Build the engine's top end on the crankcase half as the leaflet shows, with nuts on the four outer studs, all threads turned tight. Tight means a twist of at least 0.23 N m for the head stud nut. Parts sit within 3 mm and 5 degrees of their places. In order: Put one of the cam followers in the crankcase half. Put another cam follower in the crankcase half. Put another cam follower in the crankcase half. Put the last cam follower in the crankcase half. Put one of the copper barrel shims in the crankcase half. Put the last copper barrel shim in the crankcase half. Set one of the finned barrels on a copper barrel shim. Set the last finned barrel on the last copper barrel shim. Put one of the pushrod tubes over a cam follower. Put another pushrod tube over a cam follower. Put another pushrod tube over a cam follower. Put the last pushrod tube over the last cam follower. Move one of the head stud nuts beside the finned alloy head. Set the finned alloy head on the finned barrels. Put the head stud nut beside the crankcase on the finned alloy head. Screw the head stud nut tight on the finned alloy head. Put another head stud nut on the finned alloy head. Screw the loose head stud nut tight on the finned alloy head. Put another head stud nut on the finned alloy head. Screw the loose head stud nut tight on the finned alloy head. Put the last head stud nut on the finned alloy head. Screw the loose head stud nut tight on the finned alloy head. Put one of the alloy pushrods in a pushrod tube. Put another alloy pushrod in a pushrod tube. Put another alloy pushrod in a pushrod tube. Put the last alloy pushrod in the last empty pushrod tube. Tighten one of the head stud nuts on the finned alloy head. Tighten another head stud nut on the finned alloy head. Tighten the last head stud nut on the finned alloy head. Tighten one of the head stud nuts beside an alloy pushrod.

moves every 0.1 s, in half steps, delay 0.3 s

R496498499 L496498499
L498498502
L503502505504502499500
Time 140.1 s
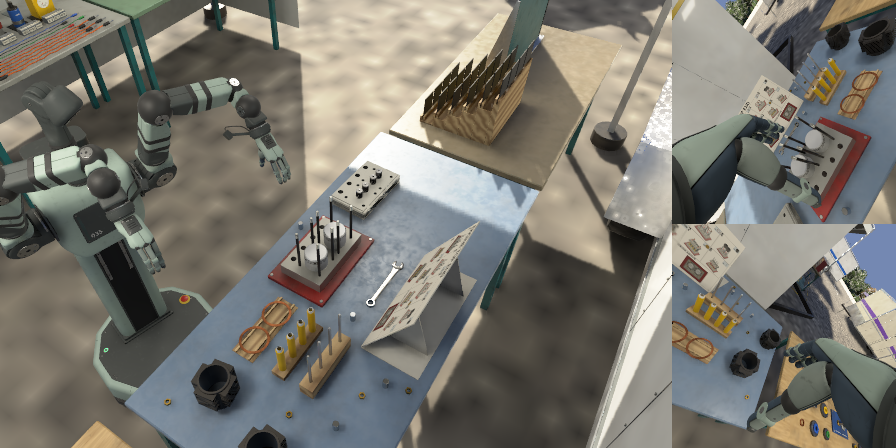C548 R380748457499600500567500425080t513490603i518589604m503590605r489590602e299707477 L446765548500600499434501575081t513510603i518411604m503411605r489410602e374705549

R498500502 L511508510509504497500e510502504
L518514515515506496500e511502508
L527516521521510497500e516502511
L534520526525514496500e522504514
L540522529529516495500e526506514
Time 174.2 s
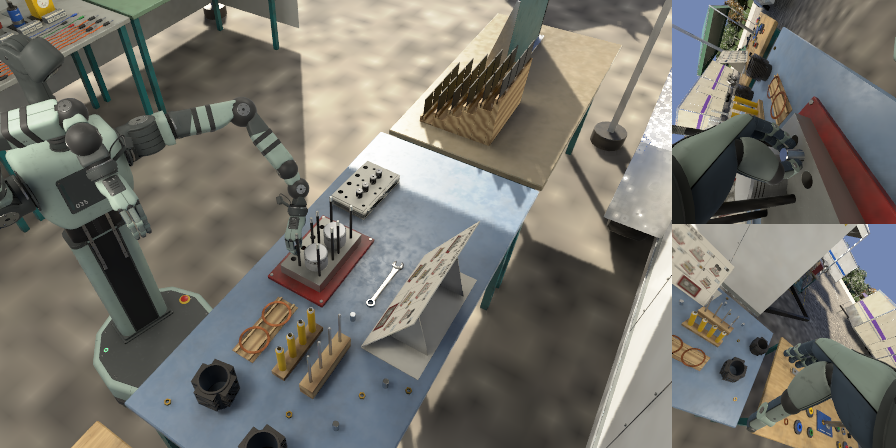C548 R380716457499600500567500425080t513490603i518589604m503590605r489590602e298676477 L461836533518598488534505594018t512475604i520446605m504444605r491464547e421742594

Lr500500504
hold
Lr500500502
Lt500501501
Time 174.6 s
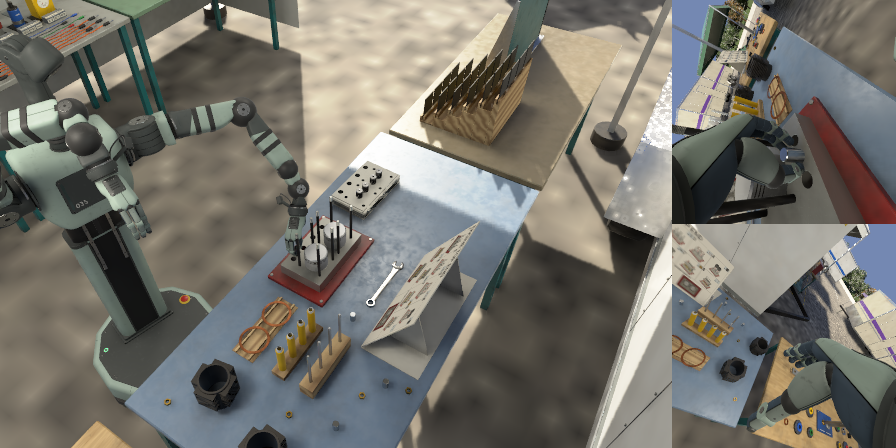C548 R381716457499600500567500425080t513490603i518589604m503590605r489590602e298676477 L461836533518598488534505594025t512479604i520442605m505441605r492466553e421742594

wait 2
L498490502t500501500i500499500m500499500
L496482501
L496478501
L496478499
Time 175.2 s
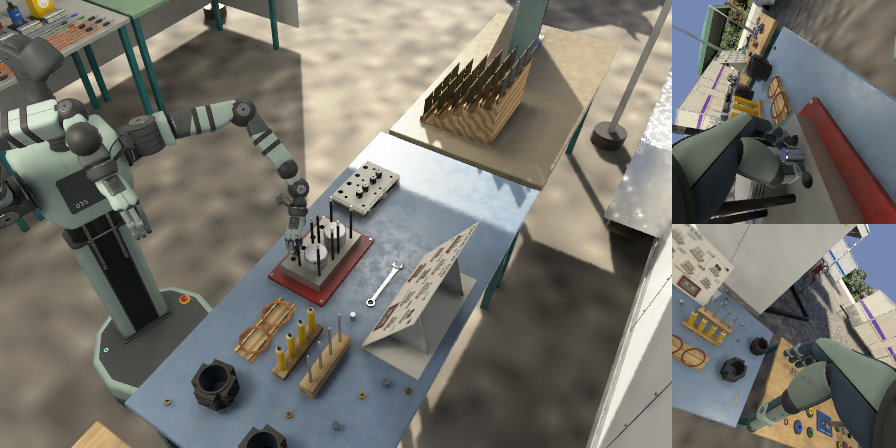C548 R381716457499600500567500425080t513490603i518589604m503590605r489590602e298676477 L461835533518598488534505594026t512480605i520441605m505441605r492466555e421742594

L496480499
L498482502
L498486502
hold
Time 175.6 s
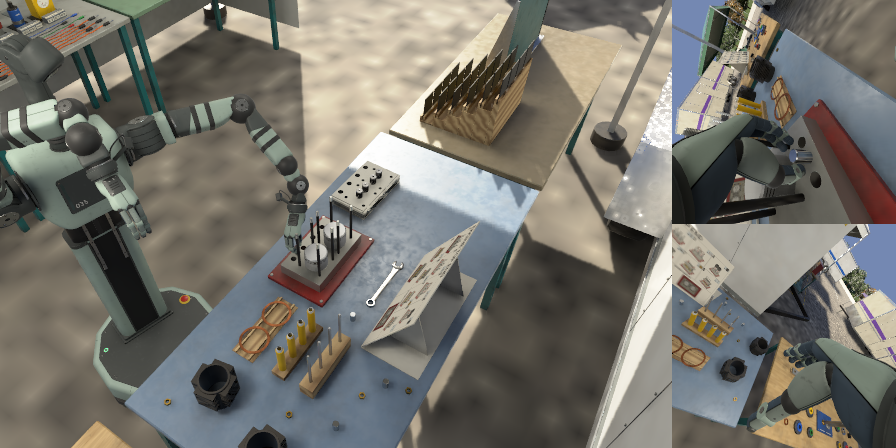C548 R380716457499600500567500425080t513490603i518589604m503590605r489590602e298676477 L461831533518598488534505594028t512481605i520441605m505440605r492466555e420740597

L496498499
hold
hold
L496508499
L496518499498500500500
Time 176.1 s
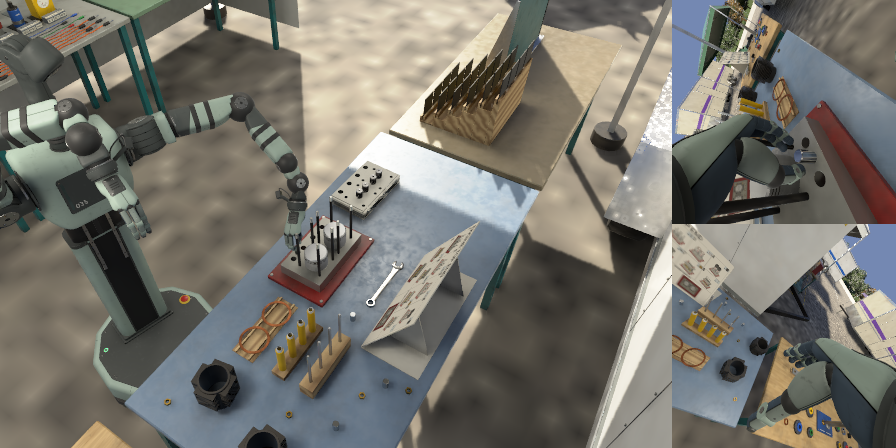C548 R380716457499600500567500425080t513490603i518589604m503590605r489590602e298676477 L461829533518598488534505594028t512481605i520441605m505440605r492466555e420740597

L498520500
L498518500
hold
L496500501500500500500
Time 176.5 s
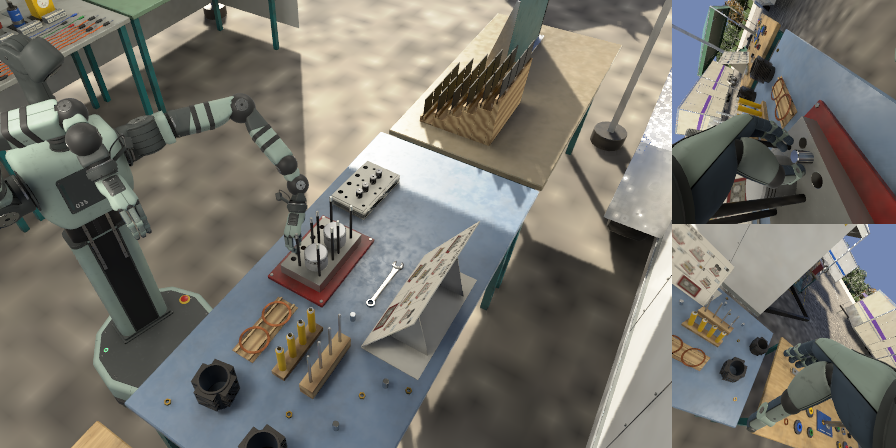C548 R380716457499600500567500425080t513490603i518589604m503590605r489590602e298676477 L461832533518598488534506594028t512481605i520441605m505440605r492466555e421741595

hold
Lt500495500i500504500m500504500
Lt500494500i500505500m500505500
Lt500494500i500505500m500505500
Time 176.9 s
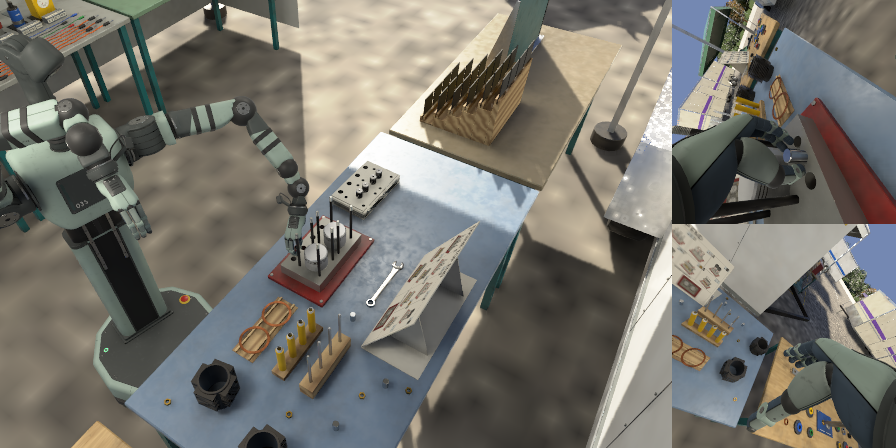C548 R381716457499600500567500425080t513490603i518589604m503590605r489590602e298676477 L461834533518598488534506594028t512481605i520441605m505440605r492466555e421742595

Lt500495500i500505500m500505500
Lt500495500i500505500m500505500
Lt501497499i499502499m500502499
Lt501493498i499502499m500503498r500500498
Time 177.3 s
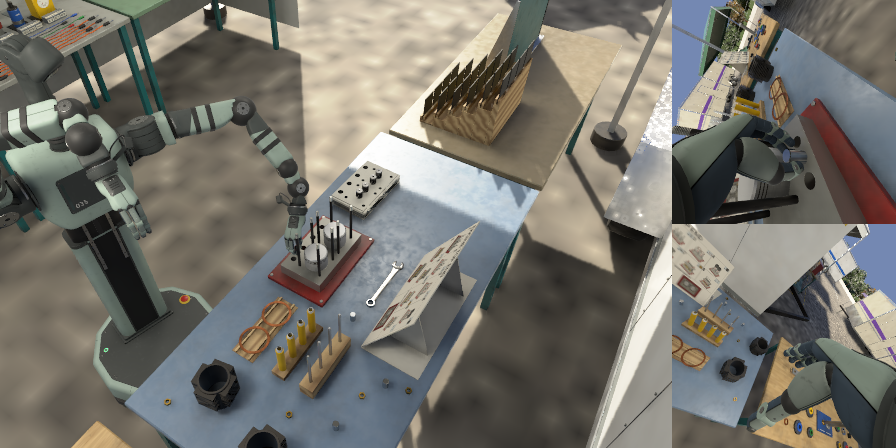C548 R380716457499600500567500425080t513490603i518589604m503590605r489590602e298676477 L461834533518598488534506594017t512475605i520445605m505445605r492466555e421742595

Lt501491497i499503499m500504498
L498492500t500493498i500502500r500500497
L498480500i500503499
L496474499r500500498
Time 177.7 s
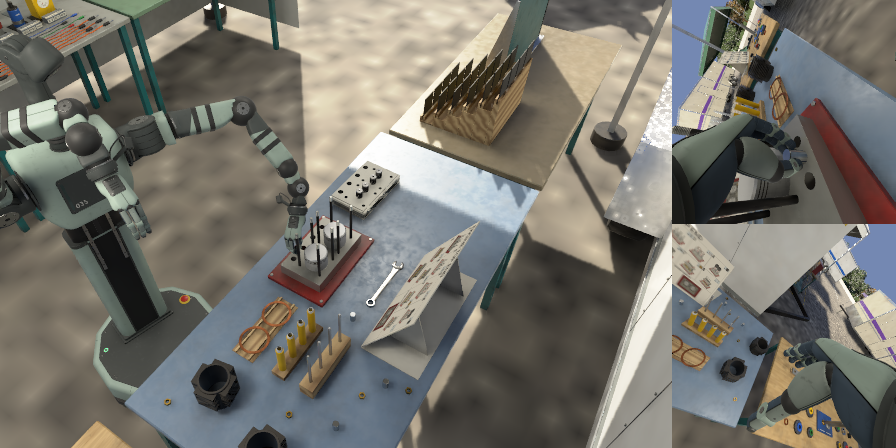C548 R380716457499600500567500425080t513490603i518589604m503590605r489590602e298676477 L461835533518598488534506594013t513473604i520448605m506447605r492466555e421742595

L496474499r500500498
L496482501r500500498
L496490501
Lr500500498
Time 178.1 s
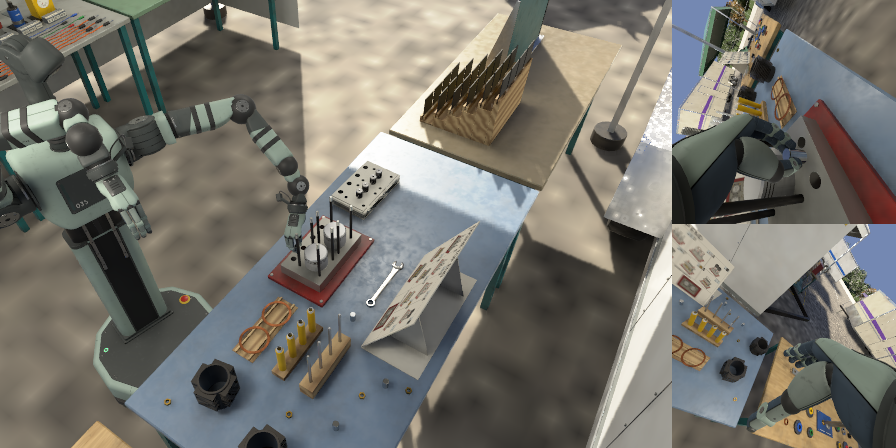C548 R381716457499600500567500425080t513490603i518589604m503590605r489590602e298676477 L461831533518598488534506594012t513472604i520449605m506447605r492466552e420740597

hold
hold
L508504512503500505500r500499499
L517510521505500509500
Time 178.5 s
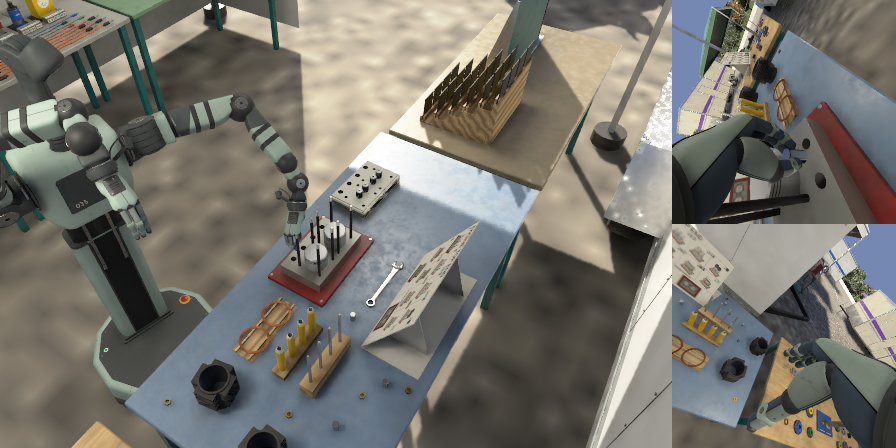C548 R381716457499600500567500425080t513490603i518589604m503590605r489590602e298676477 L461829533518598488534506594012t513472604i520449605m506447605r492466549e420740597

L521512522505500509500
L519510519505500507500
L508504513r500499499
L499498504502500500500
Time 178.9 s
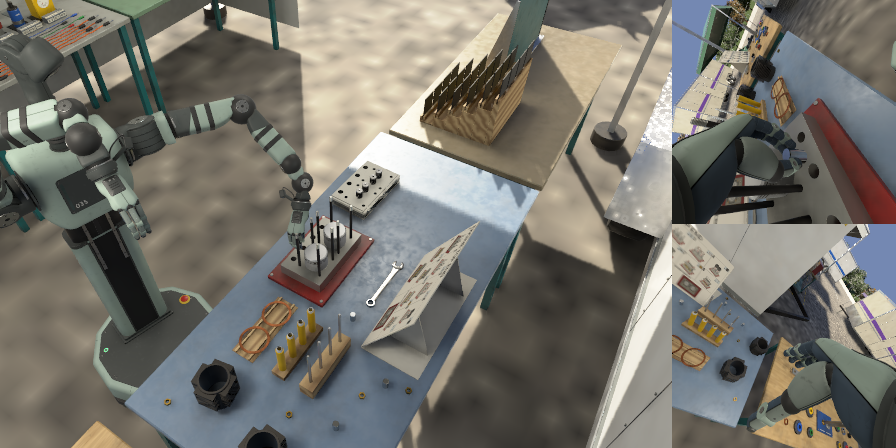C548 R380716457499600500567500425080t513490603i518589604m503590605r489590602e298676477 L464832537513599490533505594012t513472604i520449605m506447605r492465548e422741593

L496496501
hold
L496498501
L496504501502498502500
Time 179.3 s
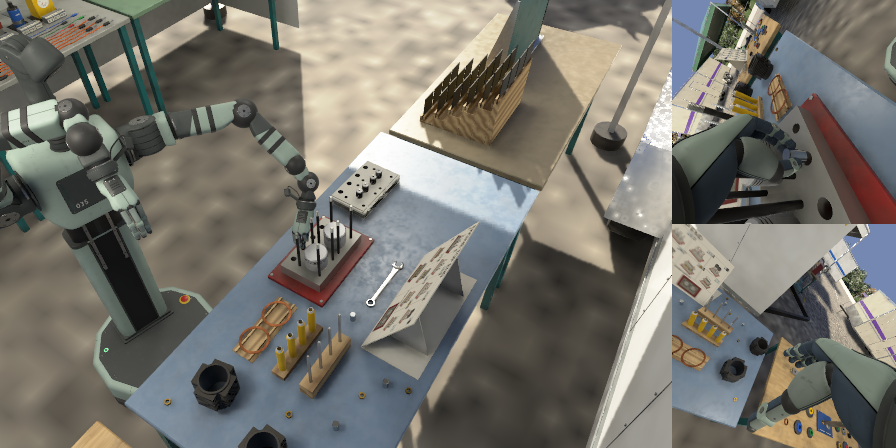C548 R380716457499600500567500425080t513490603i518589604m503590605r489590602e298676477 L465833538511599492533504594012t513472604i520449605m506447605r492464548e422741591

L496508501501498504500
L496508499
L496508499
L498508500
